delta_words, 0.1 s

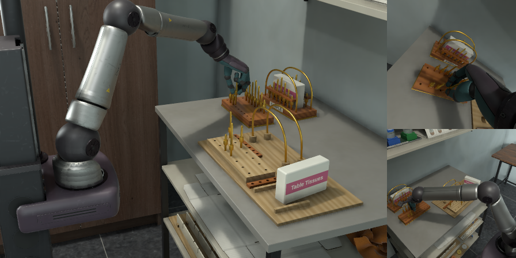R 145 579 1634, 0 100 -1, 99 0 17, 4, tips 15 38 125, 24 55 125, 6 58 126, -10 42 56, -22 42 51. Base. Camera 668, 0 41 91, 100 0 0

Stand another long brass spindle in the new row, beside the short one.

R down 5 away 2 tipaway 0 close 4t500511496i499496499m500492496r500500500l501499501
